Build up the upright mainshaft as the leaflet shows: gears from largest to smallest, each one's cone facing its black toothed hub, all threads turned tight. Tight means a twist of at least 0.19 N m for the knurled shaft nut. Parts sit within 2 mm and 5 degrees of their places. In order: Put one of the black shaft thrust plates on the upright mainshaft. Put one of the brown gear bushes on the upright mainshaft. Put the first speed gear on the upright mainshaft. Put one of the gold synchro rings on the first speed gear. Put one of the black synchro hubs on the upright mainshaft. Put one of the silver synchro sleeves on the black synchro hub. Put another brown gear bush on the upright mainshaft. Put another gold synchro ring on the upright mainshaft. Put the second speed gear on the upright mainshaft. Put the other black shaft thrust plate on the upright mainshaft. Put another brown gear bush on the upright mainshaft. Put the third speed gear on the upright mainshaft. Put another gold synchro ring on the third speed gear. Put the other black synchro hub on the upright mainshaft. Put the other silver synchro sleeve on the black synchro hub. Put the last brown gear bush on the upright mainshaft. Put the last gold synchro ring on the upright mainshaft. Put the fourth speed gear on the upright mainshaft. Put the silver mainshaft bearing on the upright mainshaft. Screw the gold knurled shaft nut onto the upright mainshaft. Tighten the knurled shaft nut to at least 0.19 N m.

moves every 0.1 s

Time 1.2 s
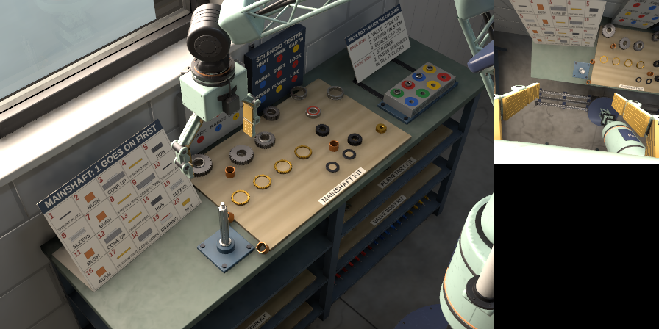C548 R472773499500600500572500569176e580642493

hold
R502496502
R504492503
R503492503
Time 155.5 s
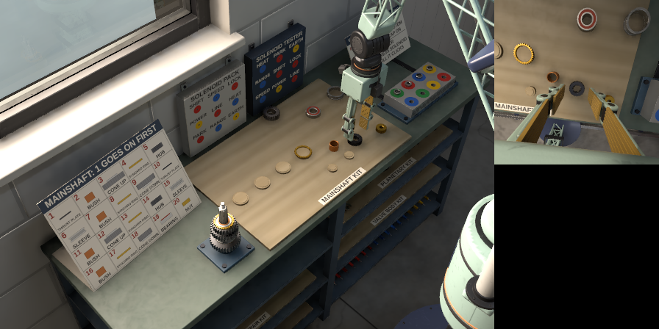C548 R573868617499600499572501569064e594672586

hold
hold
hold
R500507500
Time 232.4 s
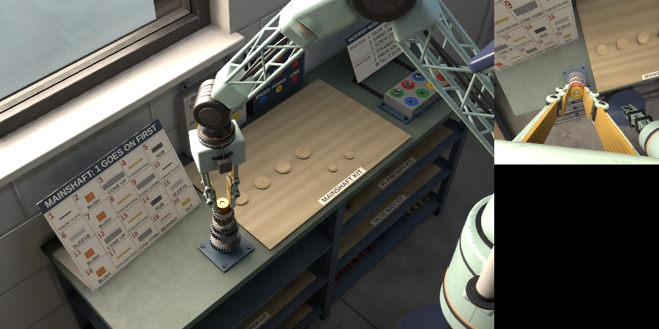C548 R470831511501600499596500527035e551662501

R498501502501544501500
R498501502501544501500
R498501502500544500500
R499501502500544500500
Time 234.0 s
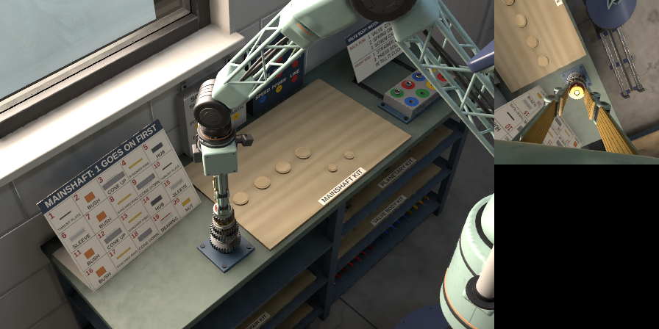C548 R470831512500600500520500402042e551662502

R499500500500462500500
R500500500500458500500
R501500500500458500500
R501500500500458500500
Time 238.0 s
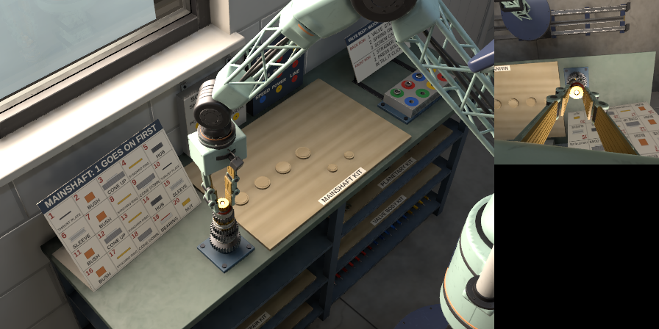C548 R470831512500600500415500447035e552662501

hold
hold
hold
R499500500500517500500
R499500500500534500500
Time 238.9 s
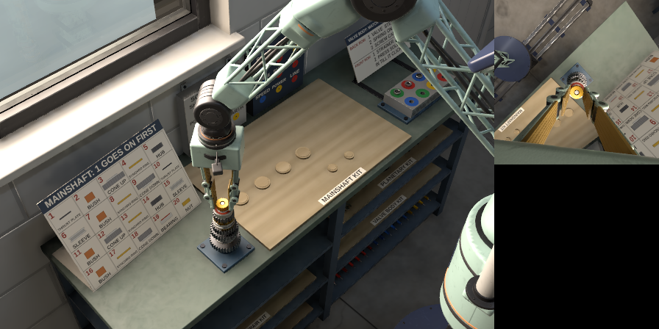C548 R470831512500600500402500519034e552662501

R498500500500544500500
R498500500500544500500
R498500500500543501500
R498500500500543501500
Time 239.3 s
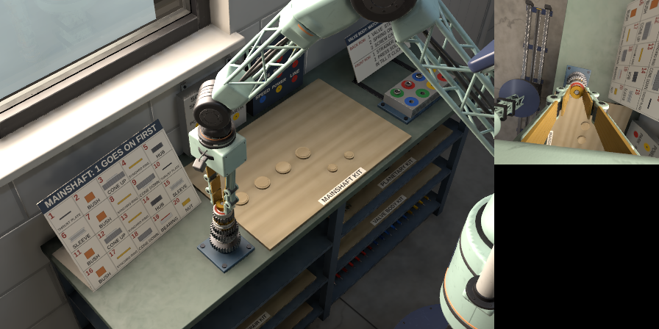C548 R471831512501600500431500572034e551662501

R498500500500543501500
R497500500500544501500
R497500500500544501500
R497500500500543501500
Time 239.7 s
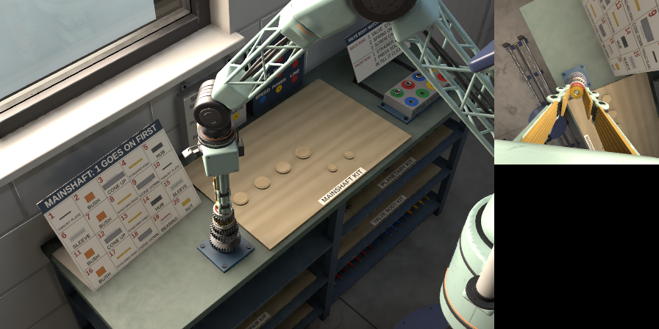C548 R471831512501600500485500599034e551662501

R497500500500543501500
R497500501500544501500
R497500501500544501500
R497500501500544500500
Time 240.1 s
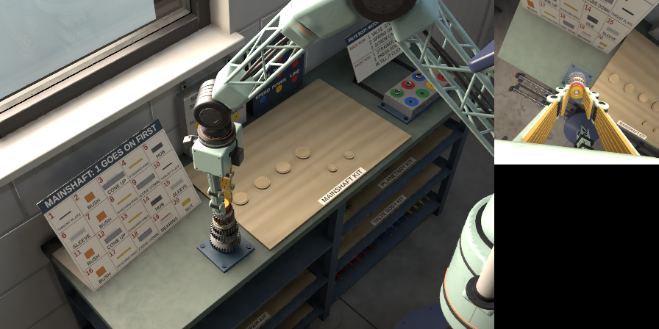C548 R471831512501600499545500589034e551662501

R497500501501543500500
R497500501501543501500
R498500501501544501500
R498500501501544501500
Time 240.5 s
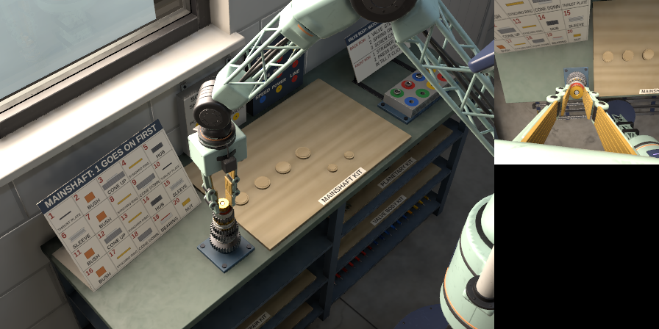C548 R470831511501600500588499547034e551662501

R498500502500543500500
R498500502500543501500
R498500502500544501500
R498500502501544500500
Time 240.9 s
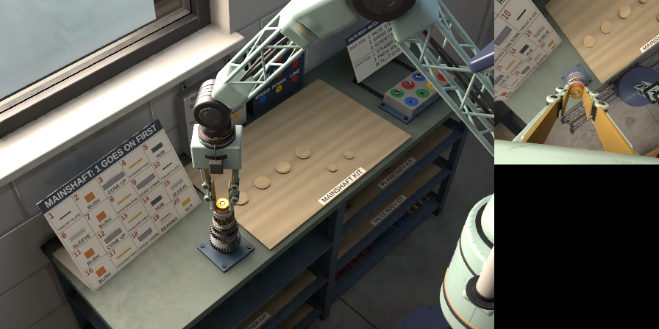C548 R470831511500600499599499488034e551662502

R498500502501543500500
R499500502501543500500
R499500502500543501500
R499500502500544501500
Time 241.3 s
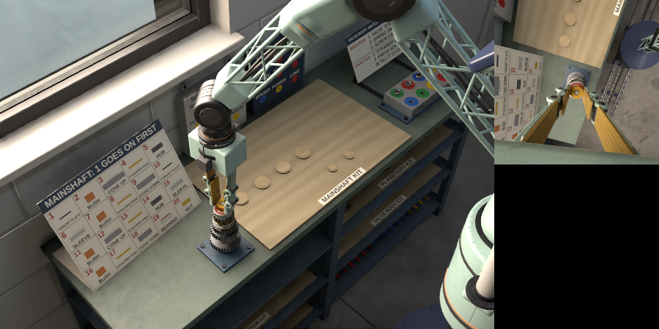C548 R470831512500600499575500434034e551662502

R499500502501544500500
R499500501501543500500
R499500501501538500500
R499500501500530501510
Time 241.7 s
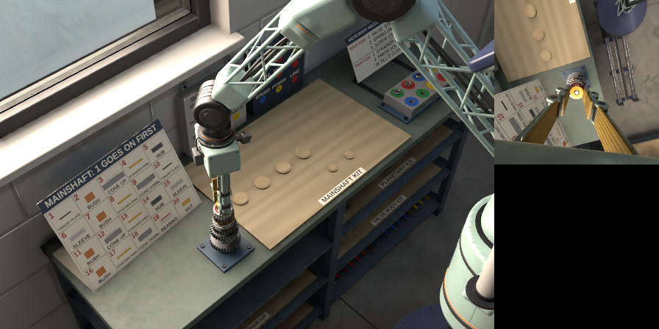C548 R470831512500600500527500404034e551662501

R499500501500519500507
R500500501
hold
hold
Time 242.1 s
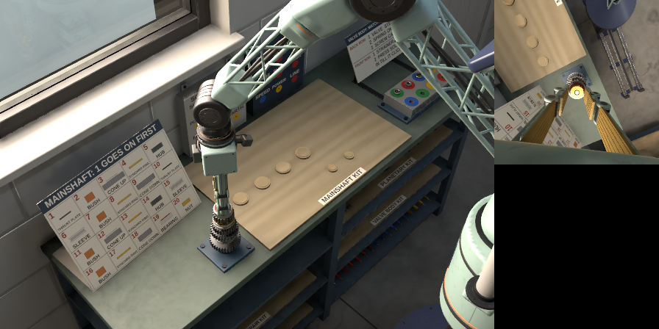C548 R470831512500600500516500401042e551662502

R500500500500489501500
R500500500500473500500
R500500500500462500500
R499500500500458500500
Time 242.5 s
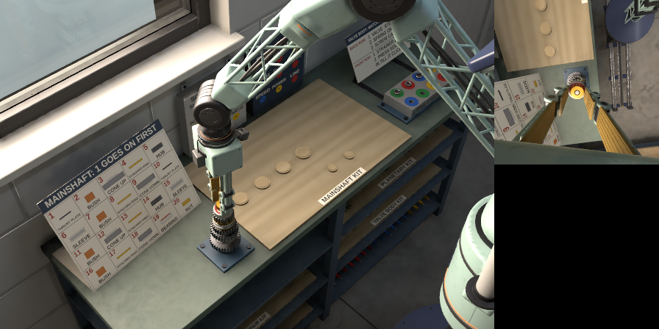C548 R470831512500600500553500415042e551662502

R500500500500458500500
R500500500500457500500
R500500500500457500500
R500500500500458500500
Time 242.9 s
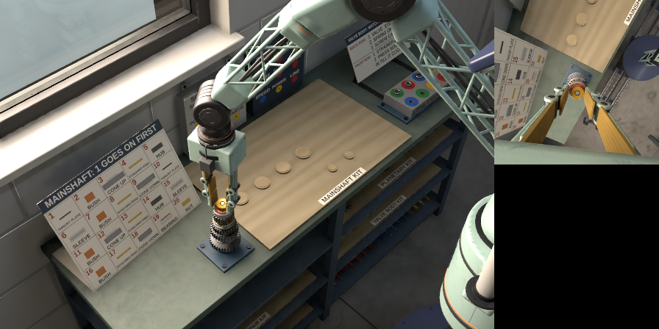C548 R470831512500600500592500461042e551662502

R500500500500458500500
R500500500500458500500
R500500500500458500500
R500500500500458500500
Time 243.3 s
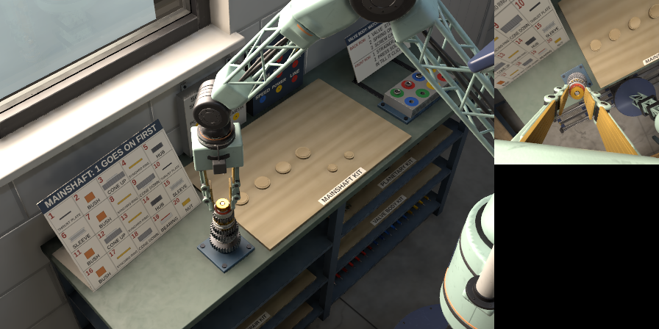C548 R470831512500600500598500520042e551662501

R500500500500458500500
R500500500500458500500
R500500500500458500500
R500500500500458500500
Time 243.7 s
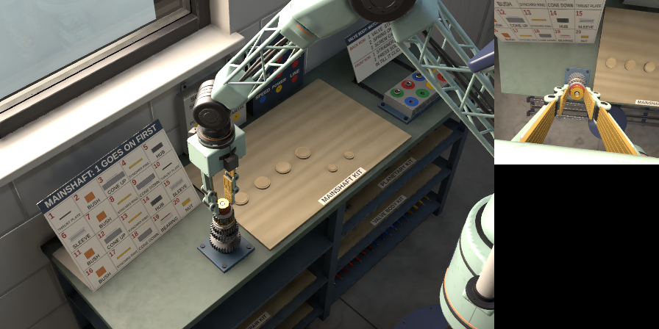C548 R470831512500600500569500572042e551662501

R500500500500458500500
R500500500500458500500
R500500500500458500500
R500500500500458500500
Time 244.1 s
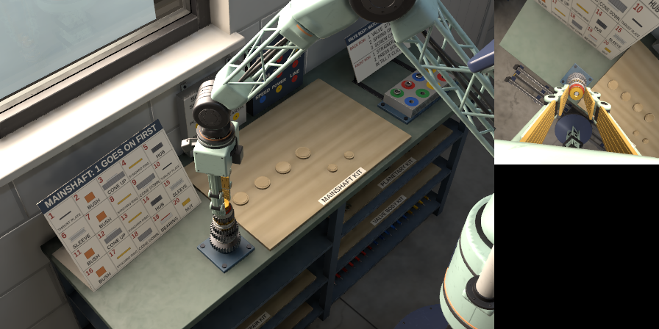C548 R470831512500600500516500599042e551662501

R500500500500458500500
R500500500500458500500
R500500500500458500500
R500500500500458500500
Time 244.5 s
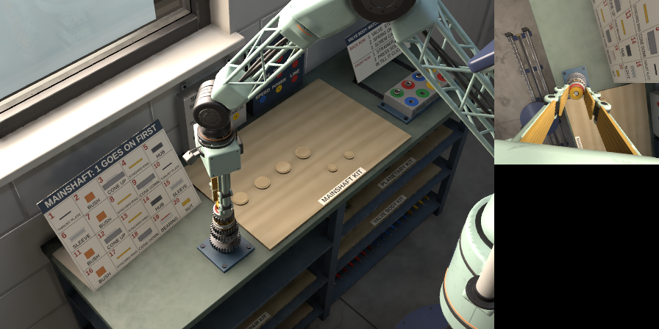C548 R470831512500600500457500590042e551662501

R500500500500458500500
R500500500500458500500
R500500500500458500500
R500500500500458500500
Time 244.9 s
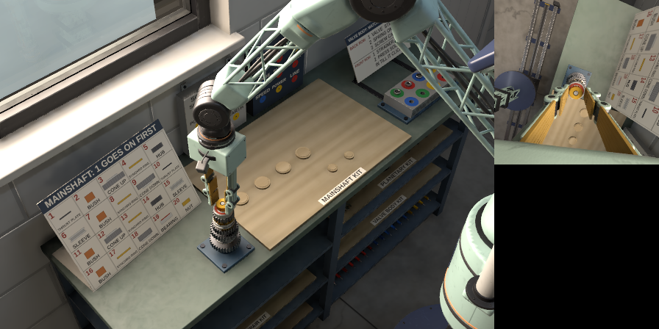C548 R470831512500600500413500550042e551662501

R500500500500458500500
R500500500500458500500
R500500500500458500500
R500500500500458500500
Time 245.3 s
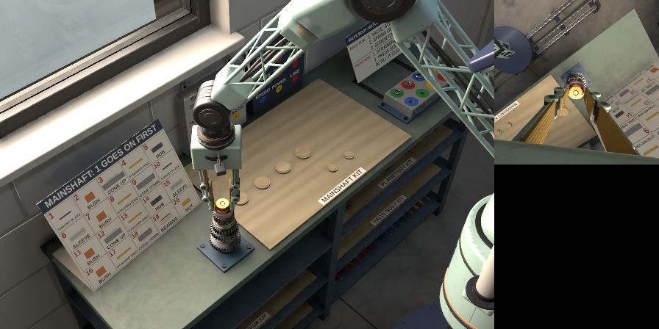C548 R470831512500600500400500492042e551662501

R500500500500458500500
R500500500500459500500
R500500500500471500500
R500500500500487500500
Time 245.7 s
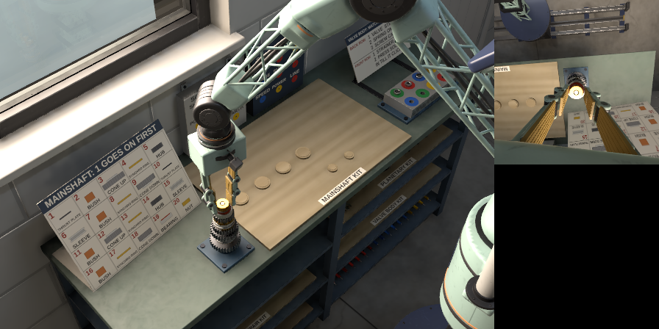C548 R470831512500600500416500446042e551662501

hold
R500500500500501500484
hold
hold
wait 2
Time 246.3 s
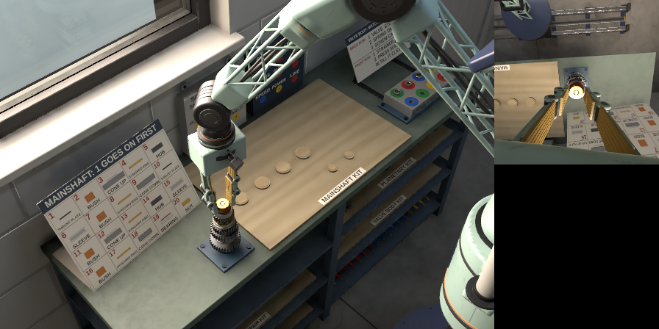C548 R470831512500600500416500446042e551662501

hold
hold
hold
R499500500
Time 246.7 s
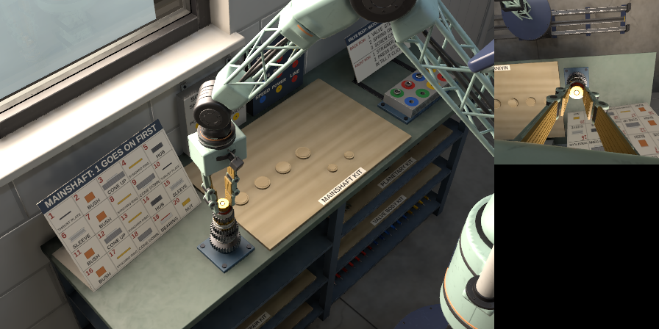C548 R470831512500600500416500446035e551662501

hold
hold
hold
R499500500500517501500
R499500500500534501500
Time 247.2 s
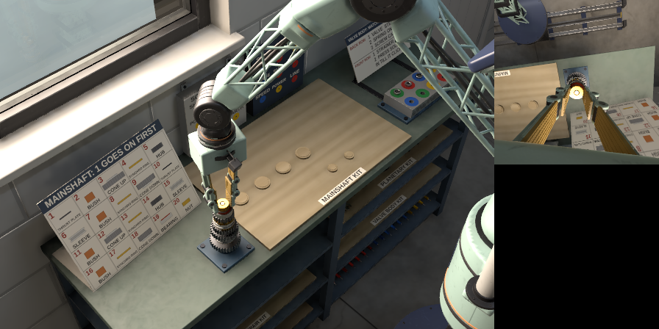C548 R470831512500600500408500460035e551662501

R499500500500542500500
R499500500500543500500
R499500500500544501500
R498500500500544501500
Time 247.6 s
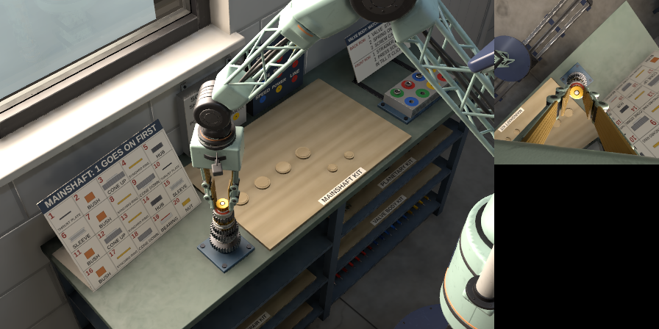C548 R470831512500600500402500520035e551662501

R498500500500543500500
R498500500500543501500
R498500500500543501500
R498500500500543501500
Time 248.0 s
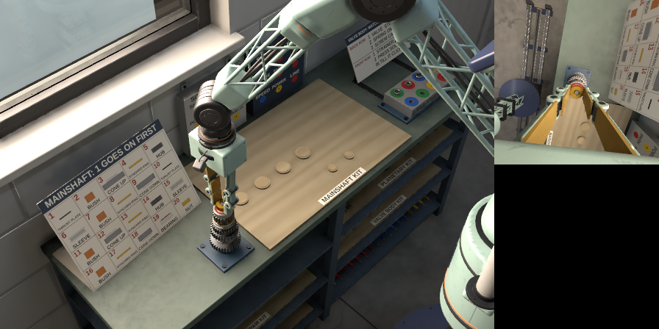C548 R470831512501600500431500572035e551662501

R498500500500543501500
R498500500500544501500
R497500500500544501500
R497500500500543501500
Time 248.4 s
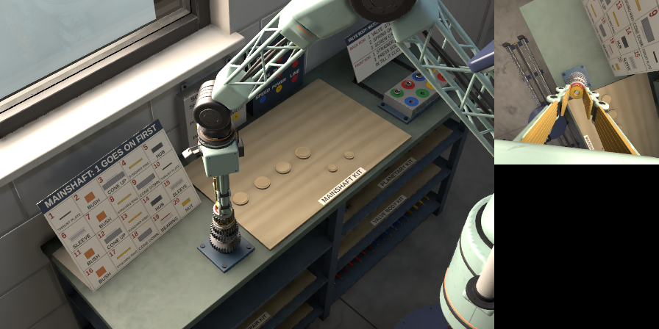C548 R471831512501600500485500599035e551662501

R497500500500543501500
R497500501500543501500
R497500501500544500500
R497500501501543500500
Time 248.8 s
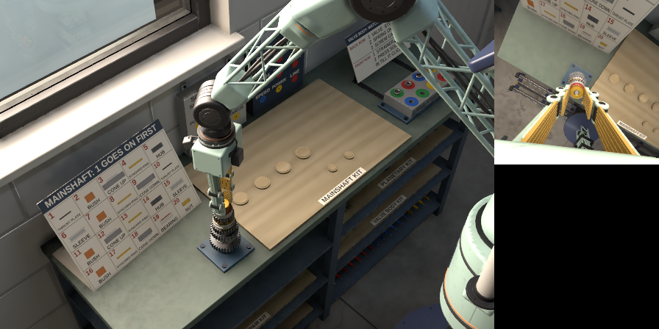C548 R471831512501600499545500589035e551662502

R497500501501543501500
R498500501501543501500
R498500501501544501500
R498500501500544501500
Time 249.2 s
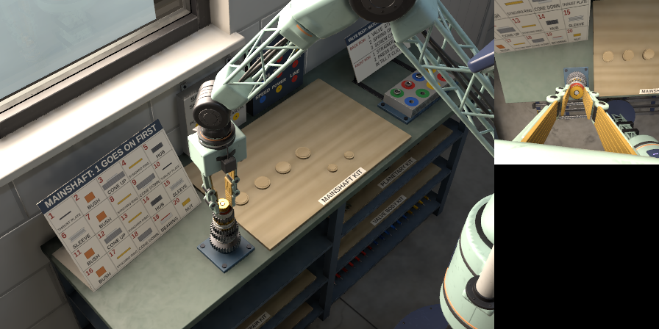C548 R470831511501600500588500547035e551662501

R498500501500543501500
R498500502500543500500
R498500502500543500500
R498500502501543501500
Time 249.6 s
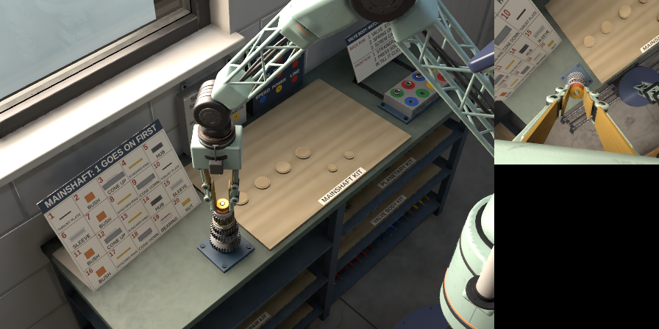C548 R470832511500600499599499488035e551662502

R498500501501543500500
R499500501501543500500
R499500502500544501500
R499500502500544501500
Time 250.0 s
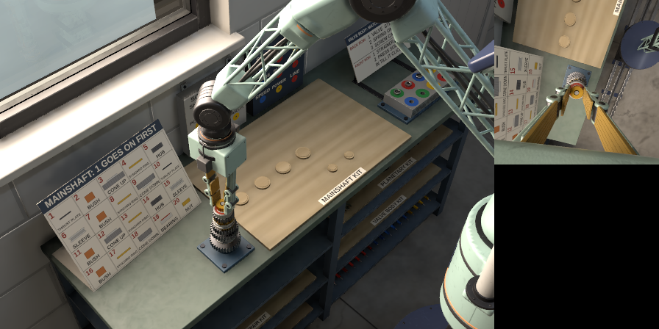C548 R470832512500600499574499433035e551662501

R499500502500543500500
R499500501501543500500
R499500501501538500500
R499500501500529501510
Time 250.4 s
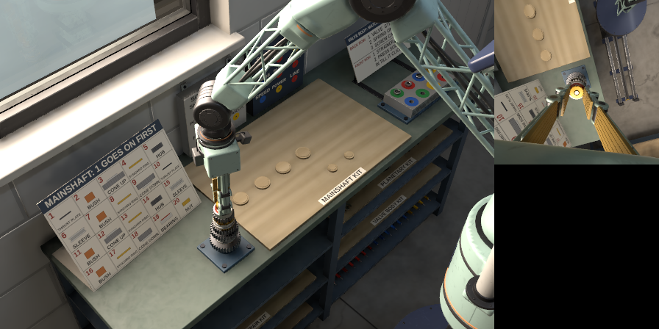C548 R470832512500600500527500404035e551662501

R499500501500518501507
hold
hold
hold
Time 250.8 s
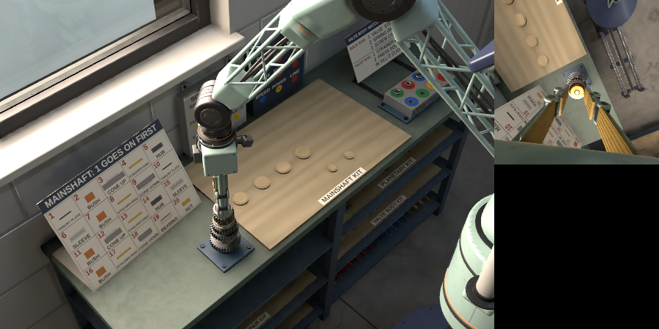C548 R470832512499600500516500401042e551662502

R501500500500490500500
R500500500500474500500
R500500500500461500500
R500500500500457500500
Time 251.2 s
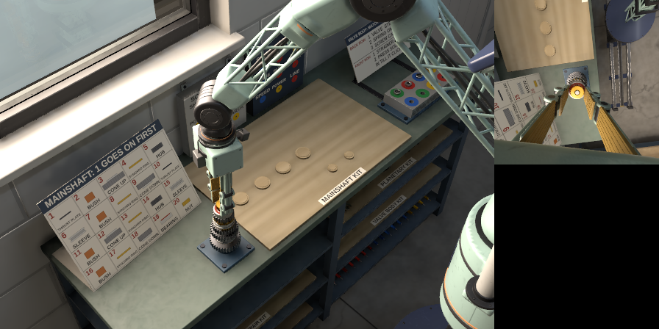C548 R470832512500600499553500415042e551662502

R500500500500458500500
R500500500501458500500
R500500500501458500500
R500500500500458500500
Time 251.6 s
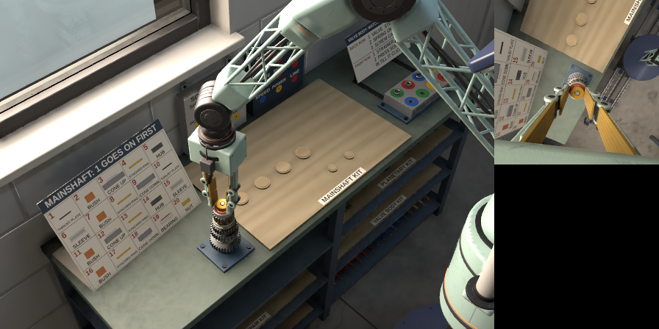C548 R470832512500600500592500460042e551662501

R500500500500458500500
R500500500500457500500
R500500500500457500500
R500500501500458500500
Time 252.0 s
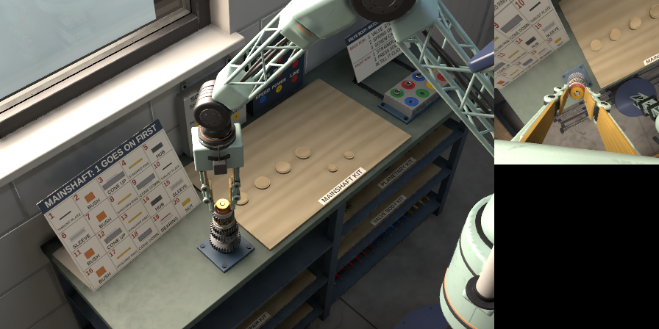C548 R470832512500600500598500520042e551662502

R500500500500459500500
R500500500500458500500
R500500500500458500500
R500500500500458500500
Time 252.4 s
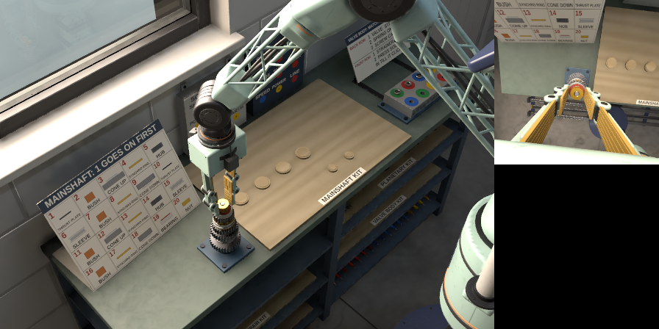C548 R470832512500600500570500572042e551662502

R500500500500458500500
R500500500501458500500
R500500500501458500500
R500499499500457500500
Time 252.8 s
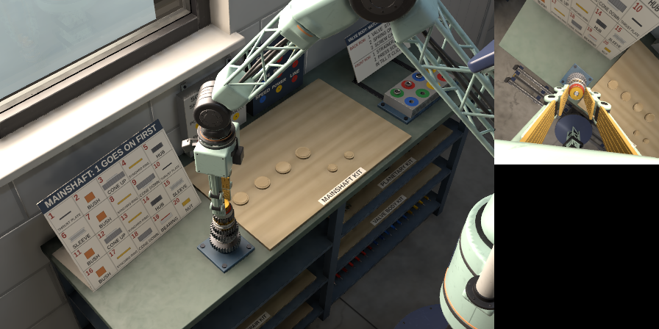C548 R470832512500600500516500599042e551662501

R500500500500457500500
R500500500500458500500
R500500500500458500500
R500500500500458500500
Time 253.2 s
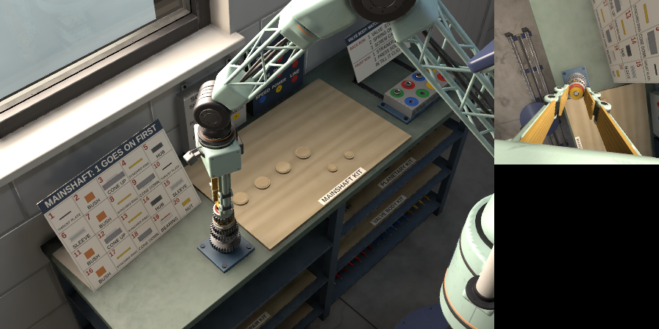C548 R470832512500600500457500590042e551662501

R500500500500458500500
R500500500500458500500
R500500500500458500500
R500500500500458500500
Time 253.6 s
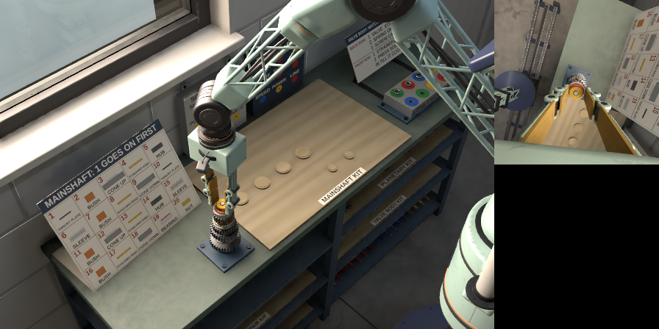C548 R470832512500600500413500550042e551662501

R500500500500458500500
R500500500500458500500
R500500500500458500500
R500500500500458500500
